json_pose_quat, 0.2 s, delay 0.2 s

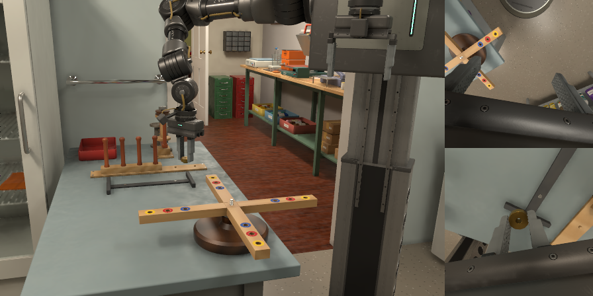R 243 -516 918, 0 0 -100, -10 -100 0, 27. L 317 -1 1215, 0 0 -100, 0 100 0, 110. Base. Camera 1265 197 1300, -84 -48 -27, -50 87 1
{"right": {"position": [0.243, -0.516, 0.918], "rotation": [0.001, 0.999, -0.049, 0.000], "gripper": 0.027}, "left": {"position": [0.317, -0.001, 1.215], "rotation": [0.000, -0.001, 1.000, 0.000], "gripper": 0.110}, "base": [0.000, 0.000, 0.000]}

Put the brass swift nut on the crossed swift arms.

{"right": {"position": [0.319, -0.419, 0.932], "rotation": [0.001, 0.958, 0.288, 0.000], "gripper": 0.001}, "left": {"position": [0.317, 0.000, 1.215]}}
